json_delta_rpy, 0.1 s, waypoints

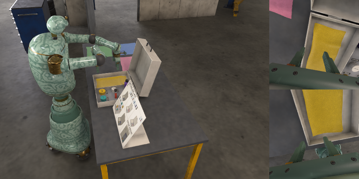R 365 93 131, -1 0 -100, 0 -100 0, 54. L 555 93 134, 0 0 -100, 0 -100 0, 54. Base. Camera 279 -1562 1160, 21 76 -61, 97 -25 1

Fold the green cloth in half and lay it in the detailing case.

{"right": {"position": {"x": -0.4, "y": 1.0, "z": 0.1}, "rotation": {"roll": -0.2, "pitch": -0.1, "yaw": 0.0}}, "left": {"position": {"x": -0.1, "y": 1.4, "z": 0.2}, "rotation": {"roll": -0.2, "pitch": -0.3, "yaw": -0.1}}, "base": {"forward": -0.6, "left": 28.1, "turn_left": 0.0}}
